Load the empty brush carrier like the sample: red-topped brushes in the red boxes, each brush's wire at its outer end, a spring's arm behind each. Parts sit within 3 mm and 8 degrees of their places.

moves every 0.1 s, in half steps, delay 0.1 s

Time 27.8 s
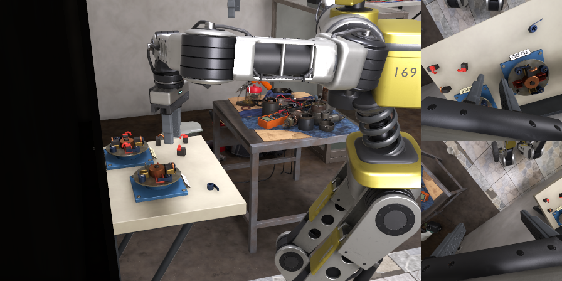C523 R517553608500600500483500402110e585505629 L476609506500600500460500408031e497543435

L512520595502578500500
L509522594502576500500
L511522589500572500500
L510522583500566502500
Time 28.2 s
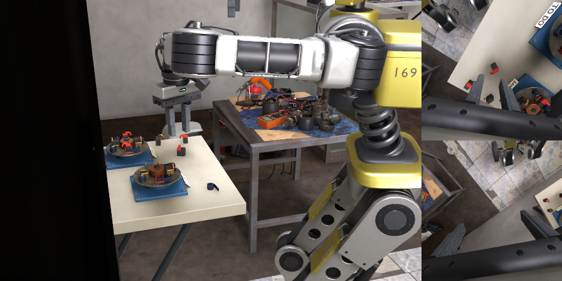C523 R517553608500600500483500402110e585505629 L479613527501600500416500445031e492546455

L509520574502558502500
L506516558502546500500e502510558
L504514542500534500500
L504510526500522500500
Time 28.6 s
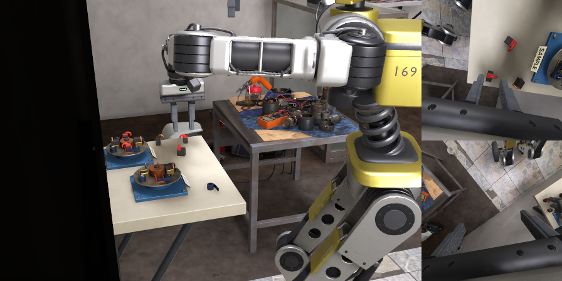C523 R517553608500600500483500402110e585505629 L480617542501600500401500483031e492550471

hold
hold
hold
hold
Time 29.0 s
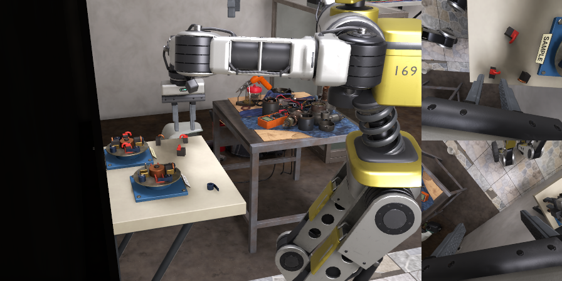C523 R517553608500600500483500402110e585504629 L481618544501600500401501490031e492551474

L500512500500496502493
L500522500500494502500
L502520500
L500510500
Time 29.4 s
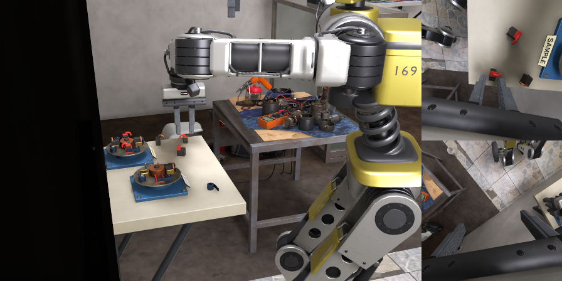C523 R517553608500600500483500402110e585504629 L481621544500600500401500487024e492552474

L500506500
L500502500500500500476
hold
hold
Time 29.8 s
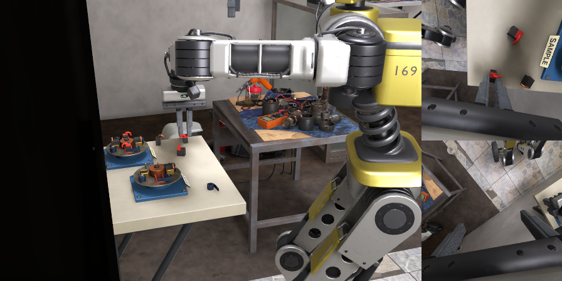C523 R517553608500600500483500402110e585504629 L481622544500600500401500487011e492553474

hold
L500498500
L500486500
L499474496
L497466480500498500500
L493460463
